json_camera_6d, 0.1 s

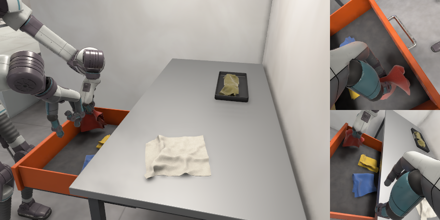R -311 54 875, -1 89 45, 48 -39 79, 31, tips 21 23 153, 22 93 154, 9 55 92. L -353 0 1296, 5 63 77, 23 -76 61, 0, tips 24 -49 151, 25 -70 153, 9 -56 78. Base. Camera 1435, 0 -90 -44
{"right": {"position": [-0.311, 0.054, 0.875], "rotation": [-0.878, -0.220, 0.425, 0.479, -0.392, 0.786], "gripper": 0.031, "thumb": [0.021, 0.023, 0.153], "index": [0.022, 0.093, 0.154], "middle": [0.009, 0.055, 0.092]}, "left": {"position": [-0.353, 0.000, 1.296], "rotation": [-0.972, -0.148, 0.181, 0.229, -0.760, 0.608], "gripper": 0.000, "thumb": [0.024, -0.049, 0.151], "index": [0.025, -0.070, 0.153], "middle": [0.009, -0.056, 0.078]}, "base": [0.000, 0.000, 0.000]}

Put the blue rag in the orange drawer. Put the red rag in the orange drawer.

{"right": {"position": [-0.308, 0.054, 0.868], "rotation": [-0.868, -0.224, 0.444, 0.497, -0.389, 0.775], "gripper": 0.031, "thumb": [0.021, 0.023, 0.153], "index": [0.021, 0.093, 0.154], "middle": [0.009, 0.055, 0.092]}, "left": {"position": [-0.358, 0.012, 1.287], "rotation": [-0.971, -0.145, 0.190, 0.230, -0.783, 0.578], "gripper": 0.000, "thumb": [0.024, -0.066, 0.145], "index": [0.027, -0.054, 0.147], "middle": [0.009, -0.055, 0.079]}, "base": [0.000, 0.000, 0.000]}
